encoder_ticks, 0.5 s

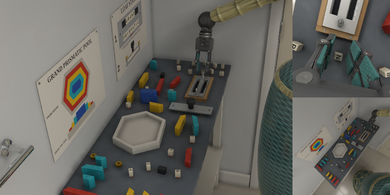R joints 131 48 27 93 -39 -64 79, 743 -384 895, -14 32 -94, 91 41 0, 34. Torso joints 560. Base. Camera -259 1017 1791, 60 -60 -52, -73 -68 -5
3541,2590,2357,3104,1604,1315,2943,34,560,0,0,2048

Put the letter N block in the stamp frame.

3538,2597,2365,3107,1594,1319,2947,13,560,0,0,2048
